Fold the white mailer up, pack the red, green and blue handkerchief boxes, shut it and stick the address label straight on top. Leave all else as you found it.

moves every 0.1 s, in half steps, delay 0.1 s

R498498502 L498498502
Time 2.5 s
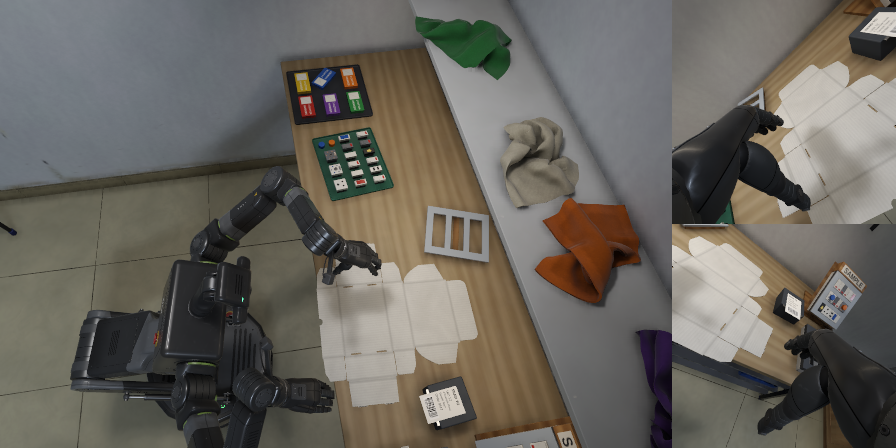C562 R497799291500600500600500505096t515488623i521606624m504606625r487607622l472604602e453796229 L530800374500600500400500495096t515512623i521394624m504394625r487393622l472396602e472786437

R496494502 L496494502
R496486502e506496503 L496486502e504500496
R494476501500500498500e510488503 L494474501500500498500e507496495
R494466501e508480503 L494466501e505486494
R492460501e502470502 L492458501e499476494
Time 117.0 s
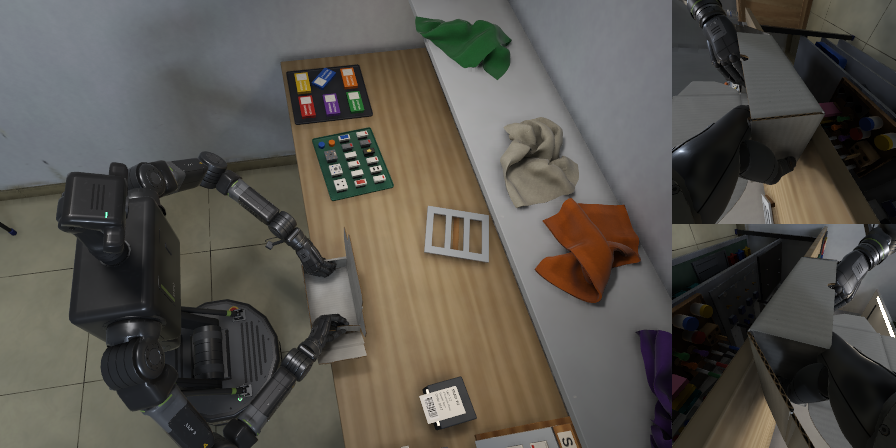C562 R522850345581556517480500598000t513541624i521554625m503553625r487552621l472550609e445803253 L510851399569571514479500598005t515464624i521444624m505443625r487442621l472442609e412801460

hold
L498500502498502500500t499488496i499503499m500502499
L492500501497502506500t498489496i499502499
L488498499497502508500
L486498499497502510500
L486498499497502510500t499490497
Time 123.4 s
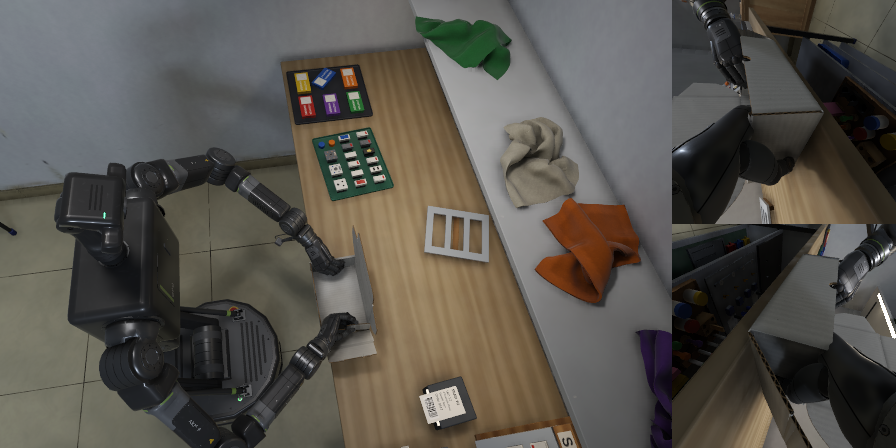C562 R530849346584553516481500598000t514541624i521554625m503553625r488552622l472550609e450802257 L517851400568573510482502598005t513463624i521443624m504443625r487443622l472443609e420796461

L495550514
L495554514
hold
L493550513
Rt504531484r500496498
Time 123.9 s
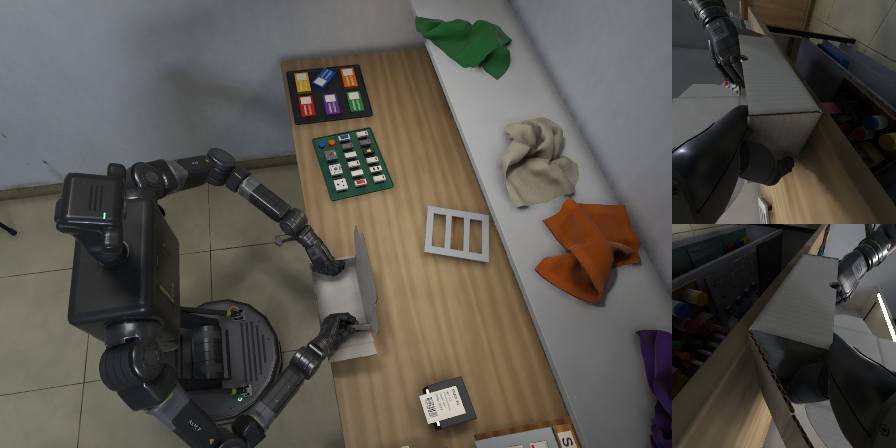C562 R530849346584553516481500598000t514541624i521554625m503553625r488553622l472549609e450802257 L517852400567573511482502598005t513463623i521443624m504443625r487442622l472442609e420797460

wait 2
L495538512t502495499i500501500m500501500r500501500
L495526508t501500500i500501500m500501500r500501500
L498514504t500501500i500499500m500499500r500499500l500499500
L500502500t500499500i500500499m500500499r500500499
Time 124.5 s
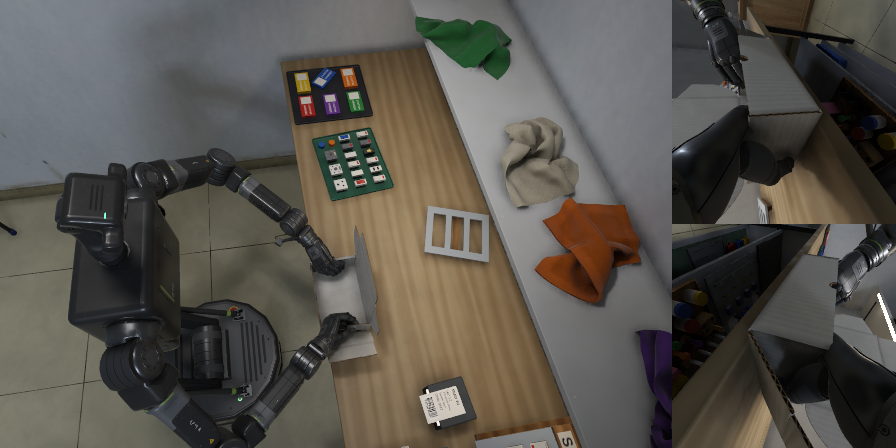C562 R530849346584553516481500598000t513541624i521554625m503553625r487553621l472549609e449802257 L517852400567573511482501598008t513465624i521442624m504442625r487442622l472442609e420797460

L498486500503502492500t500500499i500499500m500499500r500499500
L498468500500502498500t500499500
L498450498497498512500t500506499i500494500m500493500r500493500l500493500
L500440496493496527500t501505500i500496500m500496500r500494500
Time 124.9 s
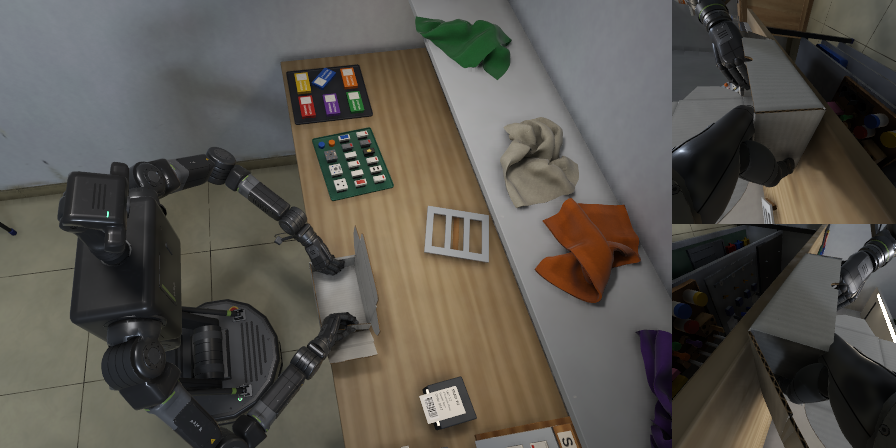C562 R530849346583553517480500598000t514541624i521554625m503553625r487552621l472549609e450801256 L516847400566574511482501598011t513466624i521440624m504440625r487440622l472440609e420795462

L501440490492496537500t501510500i500490501m500491500r500490500l501491500
L503444486492496539500t502504501i500495501m500496500r500496500l500494500
L504448478492498541500t501508501i500490501m500492500r501492500l500491500
L505452474492500541500t501503500i500496500m500497500r501498500l500496500
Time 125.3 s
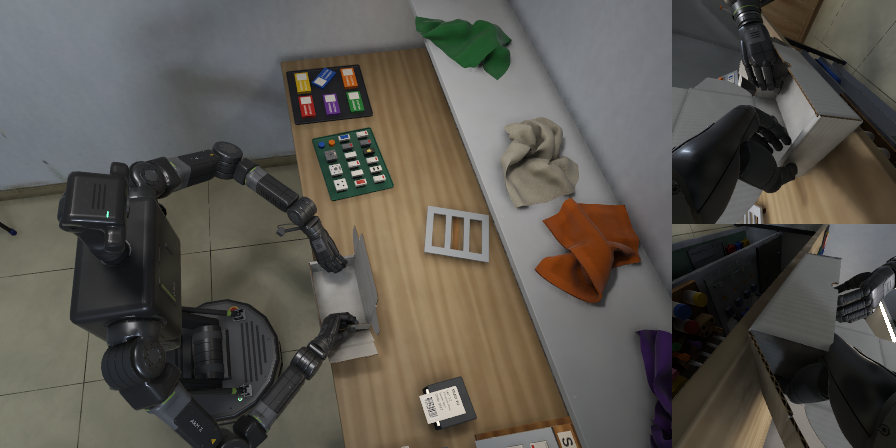C562 R530849346583553517480500598000t514541624i521554625m503553625r487552621l472549609e450801256 L516837398547588509480501598026t514474624i521432625m504433625r487432622l472431609e426790462

L508464463492500541500t501507500i500492500m500493500r500493500l500492500
L513478451492500541500t501502500i500497500m500498500r500498500l500498500
L519494438490498541500t500507500i500493500m500493500r500493500l500493500
L521510432490498537500t500503500i500497500m500497500r500497500l500498500
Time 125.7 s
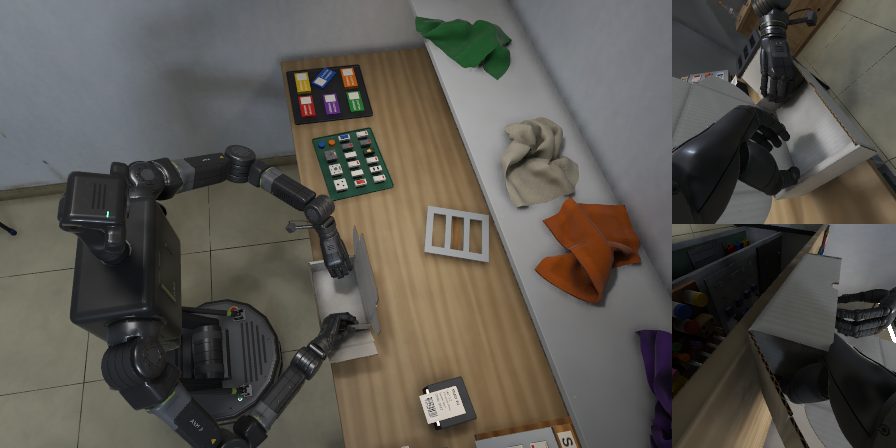C562 R530849346583553517480500598000t514541624i521554625m503553625r487552621l472549609e450801256 L517832390521598503480501598038t515479624i521425625m504427625r487426622l472424609e438786456

L516530439493498531500t500508500i500492500m500492500r500492500l500493500
L513548453494500523500t500503500i500497500m500498500r500498500l500498500
L507566475t500507500i500493500m500493500r500493500l501495500
L503576488498498504500t500503500i500498500m500498500r500498500l500498500
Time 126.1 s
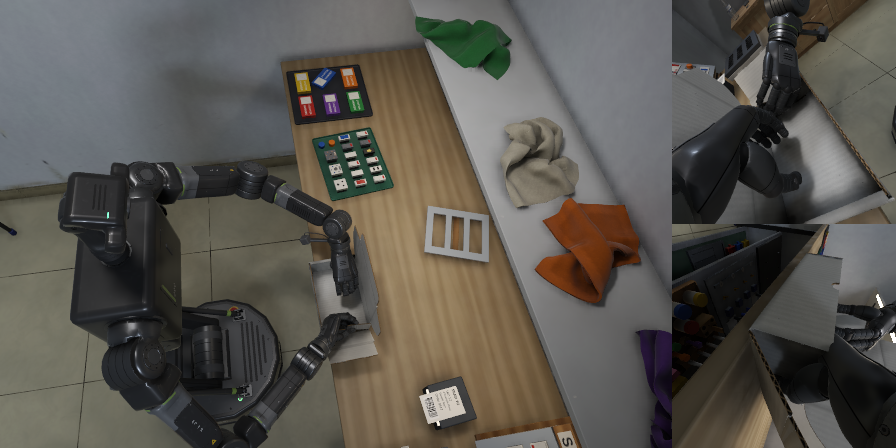C562 R530849346583553517480500598000t514542624i521554625m503553625r487552621l472549609e450801256 L519839379501600498479502598051t515485624i521418625m504420625r488420622l473418609e449786442

L500576498t500508500i500493500m500493500r500493500l500493500
Rt502524489i499488495m501492496r501497499 L498564500500500500500t500509500i500492500m500492500r500492500l499491499
R500508498t500508497i500496498m501497499r500499500 L498546502i499494500m500492500r500492500l500493498
R500504498t500499500i500501500m500501500r500501500l500501500 L498534500
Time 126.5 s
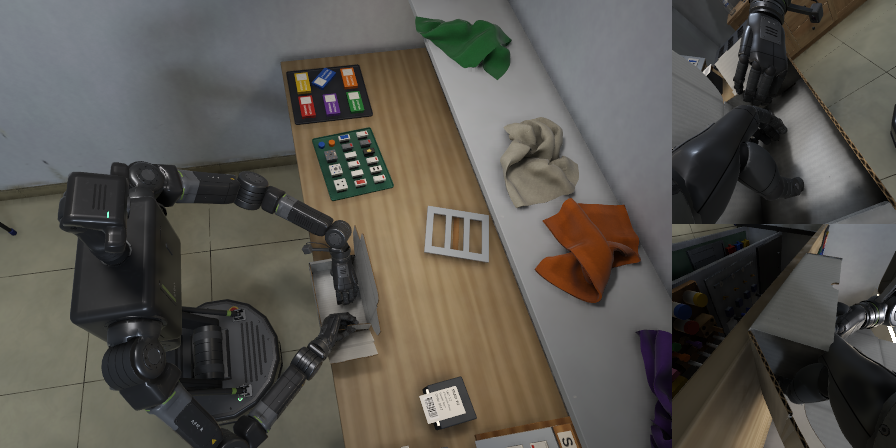C562 R530849346583553517480500598000t513541624i522554625m503553626r487553622l472549609e450801256 L520853378500600497478502598070t515495624i521409625m504411625r487410622l472409608e449792434

R498496498t500499500i500502500m500501500r500501499l500502500 L498522502t500502500
R498488498500500496500i500501500 Lt499501500l500501501
R500480500500500504500t500500499i500501500m500501499r500501500l500502500
R502472504498500516500t500498499i500503500m500503499r500503500l500503500 L495520510l500501500
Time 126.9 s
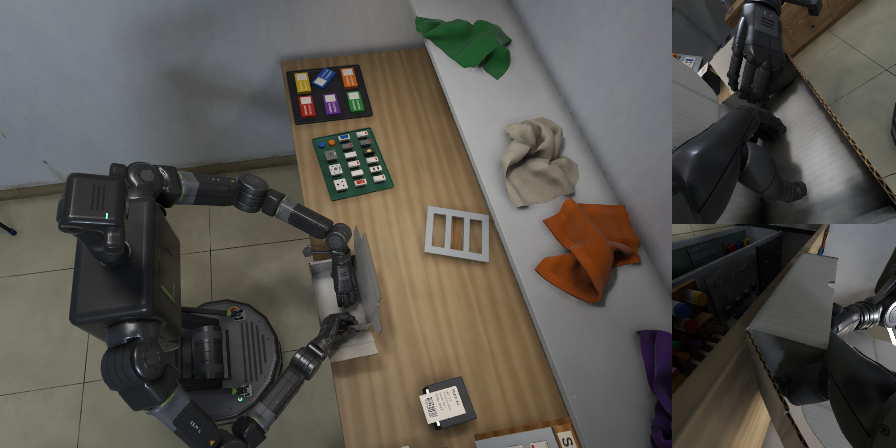C562 R529848346583553517480501598002t514539624i522556625m503555626r487554621l472551609e449801256 L520853377500600499478501598074t516498624i521409625m504410625r487409622l473408608e449791433

R504468504495502528500t500491499i500508500m500509499r500509500l500513500 Lt498499501m500499501l500499500
R502474504494502536500t501495500i500504500m500503500r500504500l500507500
R502474502494502540500t501493500i500507500m500506500r500507500l500509500 Lt498498501
R502472500494502542500t501497501m501503501l501506500
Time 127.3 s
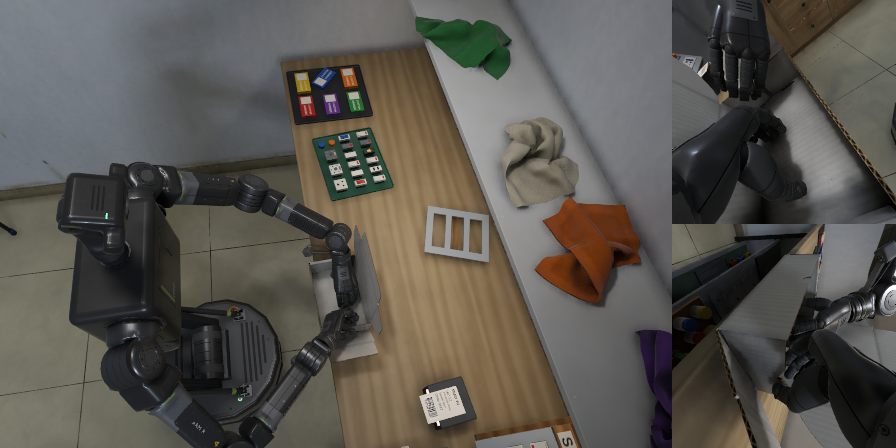C562 R529843346570570514481499598014t514532624i522562625m503561625r487561621l472561609e457794255 L520853377500600499478501598074t516498625i521409625m504410625r487409622l472407608e449791433

R504456498493502544500t501492500i499509500m501509500r500509500l501510500 Lt497498500
R505438494495500544500t500497500i499503500m501503500r500503500l500505500
R505418490498498542500t500493500i500507500m500507500r500507500l500508500
R506408483500496542500t500497500i500503500m500503500r500503500l500503500
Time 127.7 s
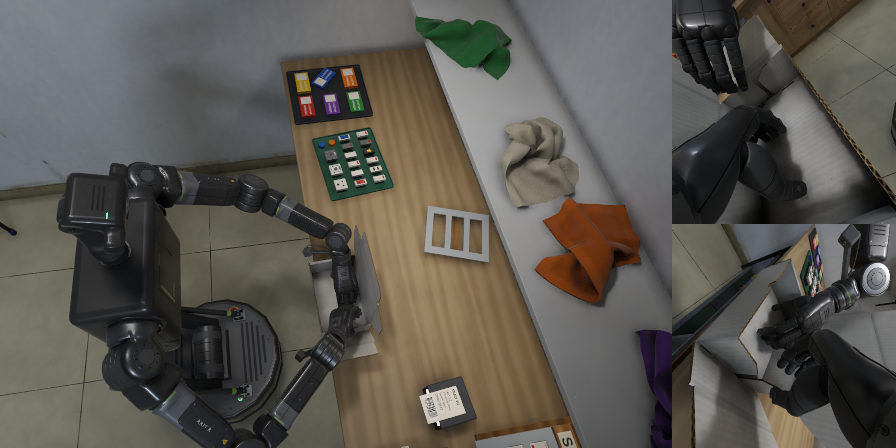C562 R529834345550586511482497598026t515526624i521569625m504567625r487567621l472569609e464788256 L520853377500600499478501598074t516498624i521409625m504409625r487409622l473407608e449791433

R508418465502496540500t500492500i500508500m500508500r500508500l500508500 Lm500499501
R510436445504496537500t500497500i500502500m500502500r500502500l500503500 Lt496498500
R513464415509496533500t500493500i500507500m500507500r500507500l500507500
R515486393515498530500t500497500i500503500m500503500r500503500l500503500
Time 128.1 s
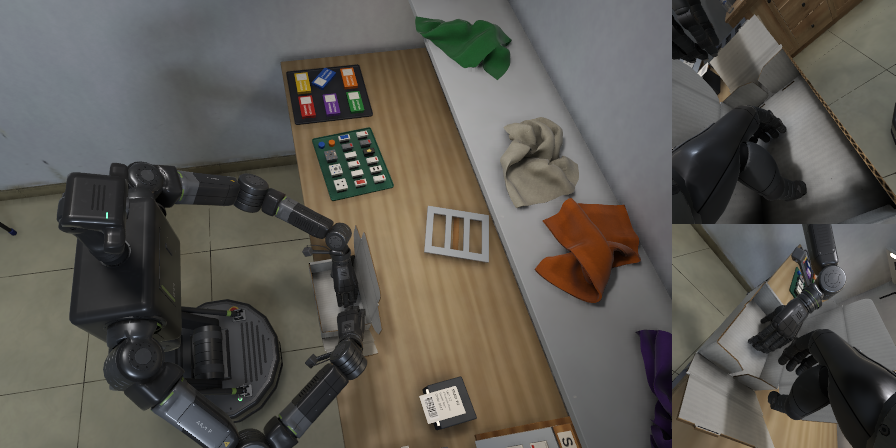C562 R529820336526596514481491598039t515520624i521575625m504573625r487574621l472576609e469780255 L520853378500600499478501598074t516497624i521409625m504409625r487409622l473407608e449791433

R517510377517498526500t500492500i500508500m500508500r500508500l501506500
R517522379520498522500t500497500i500502500m500502500r500502500l500502500
R518540403520496516500t500493500i500506500m500506500r500507500l500506500 Lt495498500m500500501
R519558432523494510500i500503500m500505500l500504500
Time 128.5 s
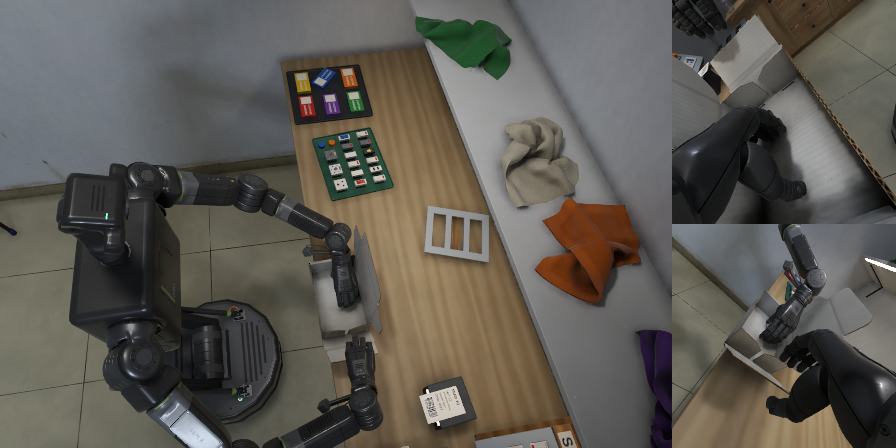C562 R531822313510596527482475595051t515514624i521581625m504580625r487580621l473581609e465779249 L520853377500600499478501597074t516498624i521409625m504409625r487409622l473407608e449791434

R519578470524494502500
R519582492524494496500l500502500
R512560503517496496500 Lt495497501
hold
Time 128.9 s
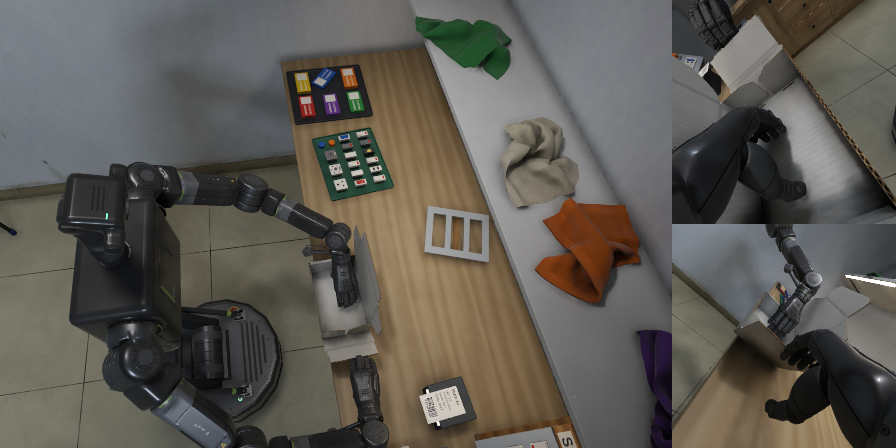C562 R535836307507589545478458588059t515510624i521584625m505583625r487585621l472587609e467786258 L520853377500600498478502597074t516498624i521409625m504410625r487409622l473407608e449792434

hold
Lt497499500i500501500
Lt499495500i500503500m500501500
R501500512m499503501 Lt500491500i500506501m500502500
R502490520494496501500 Lt500489500i500506500
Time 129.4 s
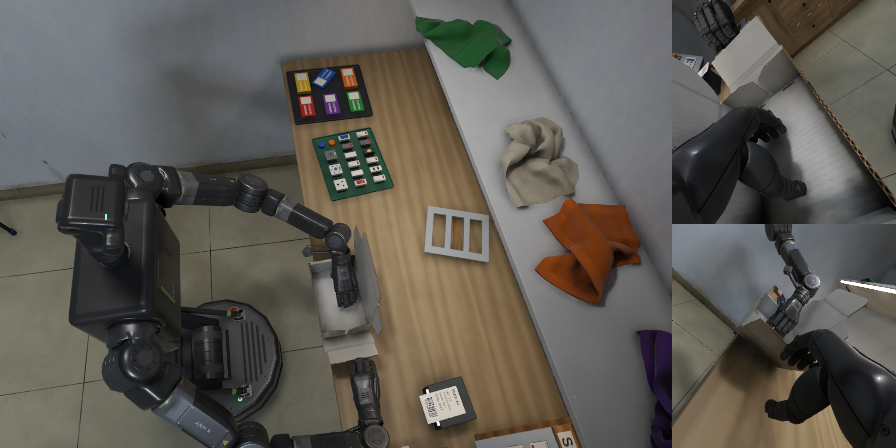C562 R535836307508588546478457587059t515510624i521584625m504583625r487585621l472587609e467786258 L520853377500600499478501597073t516498625i521410625m504410626r487409622l473407608e449791434

R503482532 Li500503500
R499480546e506490499 Lt499492500i500501500
R494490556492500499500m500502501e498496496 Lt499494500i500498500m500502500
R490500561488500499500e498502500 Lt499496500i500497500
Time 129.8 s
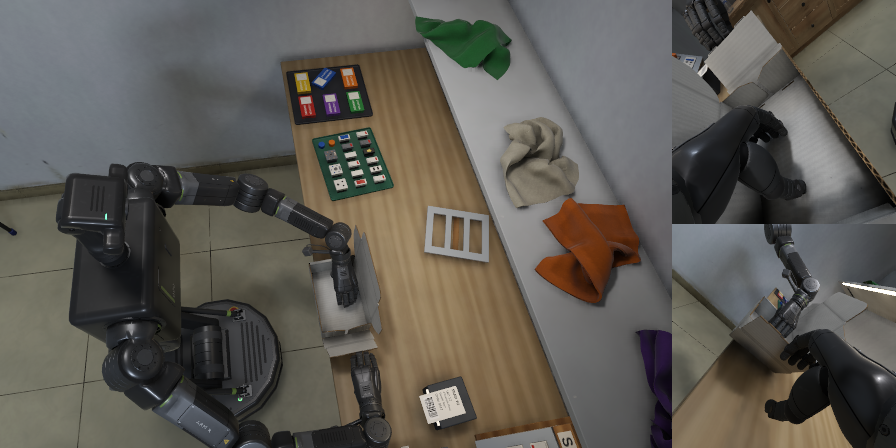C562 R535833312506589545476457587060t515509624i521584625m504586625r487585621l472587609e468785259 L520853378500600499478501598069t516496625i520415626m504409625r487409622l473407608e449791434

R487504563488500499500m500499500e496508502 Lt499497500m500502500
R485504563488502497500m500499499e498506502 Lt499498500i500497500m500501500
R485498563486502497500m500499499
R486490559486504497500m500499499
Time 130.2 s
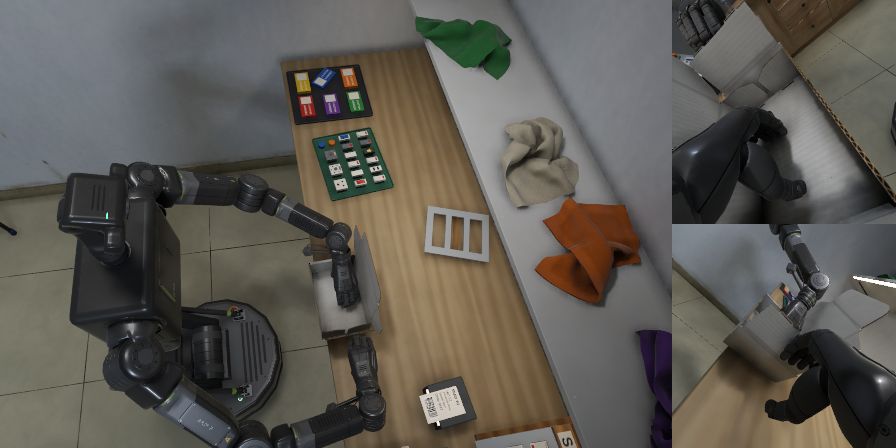C562 R532834325508592538476465591060t515509624i521584625m504585625r487585621l472587609e468786259 L520853378500600499478501598071t516497624i521413626m504409625r487409622l473407608e449791433

R486482555486502497500 Lt499499501
R489476549486502497500m501499500 Li500497500
R489470547486502497500
R489472547486504499500
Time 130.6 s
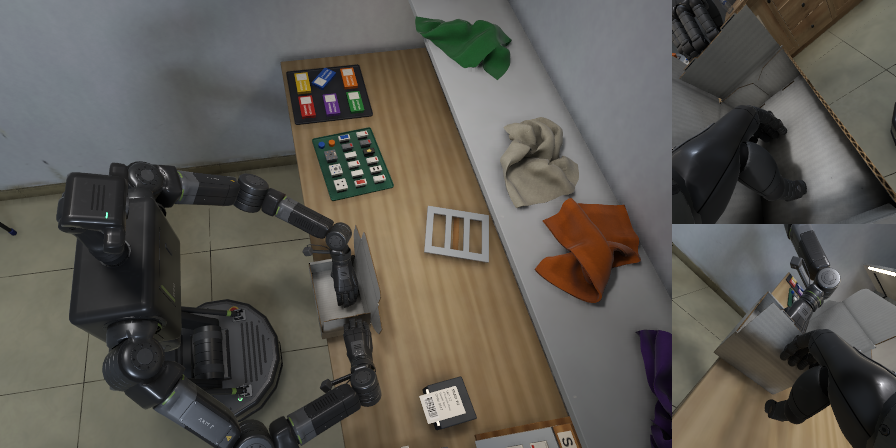C562 R530831333510595529477473594059t515509624i521584625m504583625r487585621l472587609e468785260 L520853378500600499478501598072t517497624i521412626m504410625r487409622l473407608e449791433

R487484551480504498500i500499500r500499500
R488504555470504495500m500503500
R487524551467504493500t500502500i500501500m500502500r500498500l500498500
R490538543469504493500i500504500m499500500
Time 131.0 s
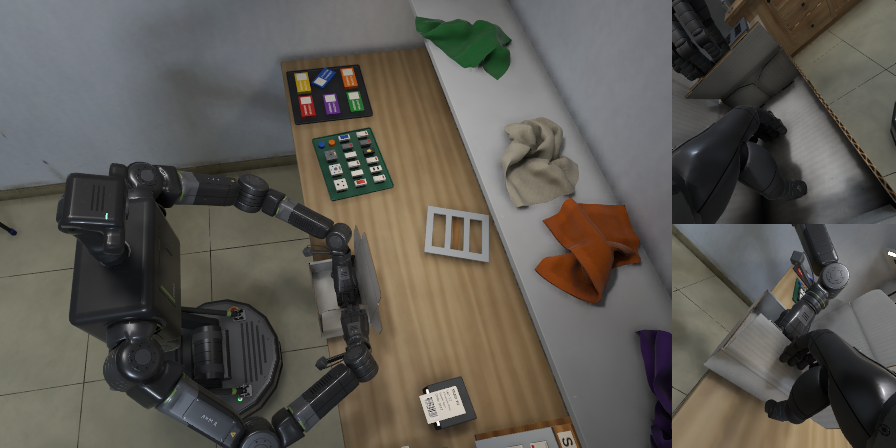C562 R528828342513598516479487597057t515509624i521579625m505583625r487584621l472587609e472782262 L520853377500600499478501598072t517498625i521412626m504410625r487409622l473407608e449791433

R493534529477504494500i500506500
R496522516
Ri501506500
hold
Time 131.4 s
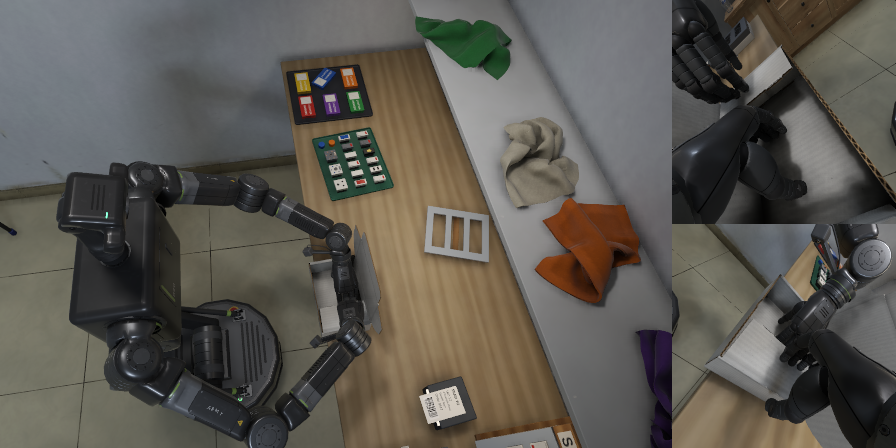C562 R527834347517599499481504598056t515511624i521582625m504583625r487583621l472585609e475781268 L520853378500600499478501598072t517497625i521411626m504410625r487409622l473407608e449791433

Lt498498500
R500504502t500502500i500499500m500498500r500498500l500498500
R500512504496500500500t500505500i500497500m500499500
R499520506492502499500t501513499i500493500m500497500r500496500l500497500
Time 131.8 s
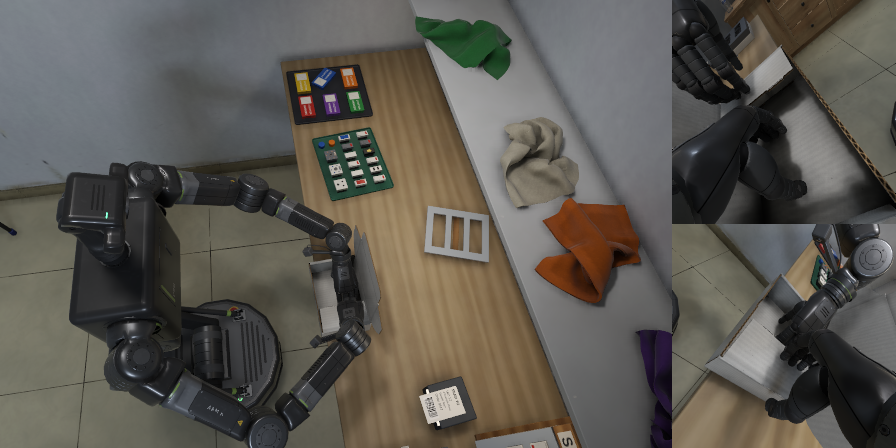C562 R527834347517599500481504598057t515511624i521584625m504583625r487583621l472584609e475782268 L520853378500600499478501598072t517497624i521411626m504410625r487409622l473407608e449791433

R499524506490502499500t502523496i500487499m500494499e507498511
R499526506490502499500t502524495i500485499m500492499r500495500l500495500
R500526504490500499500t502522494i500485498m501491499r500494500l500494500
R497532506490500499500t501511498i500493499m500497500 Lt499499500
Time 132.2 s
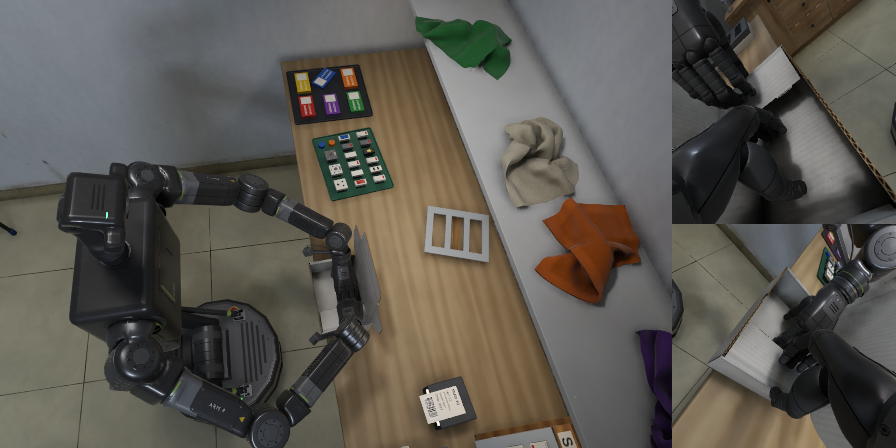C562 R527838347518598494483509598033t516527622i521574624m504577624r487578621l472580609e476781269 L520853378500600499478501598072t516497624i520411626m504410625r487409622l473407608e449791433

R498538504490500499500t501504500i500499500m500501500
R498546502490500499500t501498502i500504501m500504501
R500546502492500501500t501498501
R504536502492502499500t501505500i500498501m500497501r500497500l500497500
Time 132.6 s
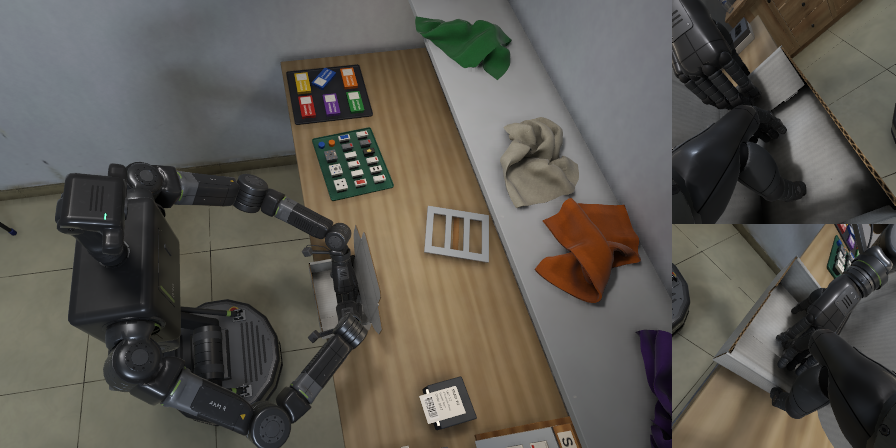C562 R527842347519597488483516597032t515526623i521570624m504575624r487574621l472576609e476782272 L520853377500600499478501598073t516498624i520411626m504410625r487409622l473407608e449791433

R504532500492502499500t500503500i500496500m500497500r500495500l500495500
R504532500492502497500t500504500m500497500
R504528502t500506499i500496499m500498500r500496500l500495500
R502524504t500504499i500497500m500499500r500497500
